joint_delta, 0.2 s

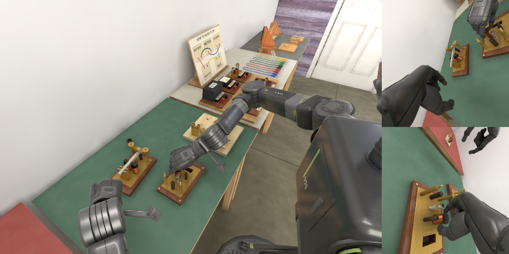R joints 69 47 -86 120 31 -60 33, 467 -115 54, 31 -19 -93, 69 72 8, 20, tips 14 23 124, 15 71 126, 7 44 69, -10 41 62, -22 40 56. L joints 67 40 -56 96 70 -60 -21, 571 130 162, 33 2 -94, -45 88 -14, 25, tips 15 -19 124, 15 -74 125, 6 -44 75, -10 -40 66, -21 -39 60. Torso joints 318. Base. Camera 268 327 713, 23 -71 -66, -95 -32 0

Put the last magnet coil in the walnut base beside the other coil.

R516504508511523487493501t500500500m500500502r500500502l500500502 L500500500500500500500501t500500500i500500500m500500499r500500500l500500500 B500500500
